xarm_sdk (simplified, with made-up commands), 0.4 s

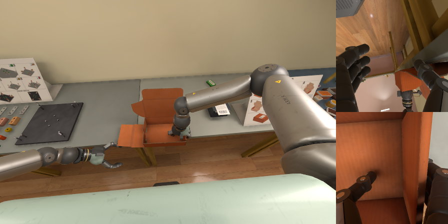R 443 -100 21, 16 -4 -99, -2 -100 4, 57, tips 0 -37 143, 23 38 147, 0 38 146, -23 38 146. L 356 262 -5, 15 -73 -67, 97 -3 25, 80, tips 0 50 145, 23 -47 147, 0 -48 147, -23 -48 146. Base. Head -5 54. Camera 123 -4 713, 58 -5 -81, -8 -100 0
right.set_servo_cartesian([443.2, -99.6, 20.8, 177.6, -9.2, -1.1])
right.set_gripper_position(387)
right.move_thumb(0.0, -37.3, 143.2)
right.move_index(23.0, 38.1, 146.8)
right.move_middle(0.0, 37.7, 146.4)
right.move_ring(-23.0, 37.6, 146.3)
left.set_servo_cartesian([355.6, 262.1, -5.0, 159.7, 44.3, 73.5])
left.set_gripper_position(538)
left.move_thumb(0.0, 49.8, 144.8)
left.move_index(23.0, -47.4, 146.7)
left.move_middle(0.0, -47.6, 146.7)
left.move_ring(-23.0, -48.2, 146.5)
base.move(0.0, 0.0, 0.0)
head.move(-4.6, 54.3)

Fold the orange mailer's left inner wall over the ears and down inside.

right.set_servo_cartesian([443.5, -102.9, 7.3, 175.2, -9.1, -0.9])
right.set_gripper_position(286)
right.move_thumb(0.0, -32.4, 144.3)
right.move_index(23.0, 32.3, 146.1)
right.move_middle(0.0, 31.0, 146.4)
right.move_ring(-23.0, 32.1, 146.7)
left.set_servo_cartesian([365.3, 225.6, 69.6, 148.5, 37.7, 67.7])
left.set_gripper_position(540)
left.move_thumb(0.0, 50.0, 144.8)
left.move_index(23.0, -47.7, 146.7)
left.move_middle(0.0, -48.3, 146.7)
left.move_ring(-23.0, -48.3, 146.4)
base.move(-0.1, 0.0, 0.0)
